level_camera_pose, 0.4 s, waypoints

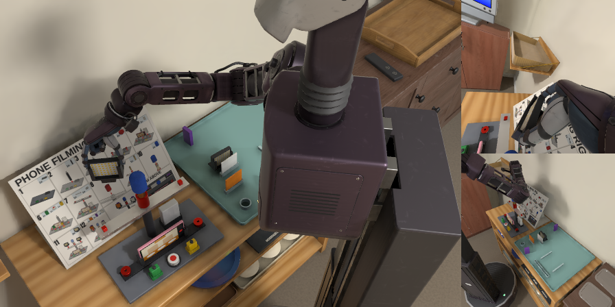R -303 821 682, 2 97 -25, -99 -1 -11, 48, tips 13 -2 105, 12 80 106, 6 38 53, -8 36 47, -18 35 43. Base. Camera 1184, -1 76 65, 100 1 0
R424705420502597475401499489048t500500500i500500500m500500500r500500500l500500500 B500500500

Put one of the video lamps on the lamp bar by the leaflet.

R418718407509597477409499458033t500520501i501483501r500499501
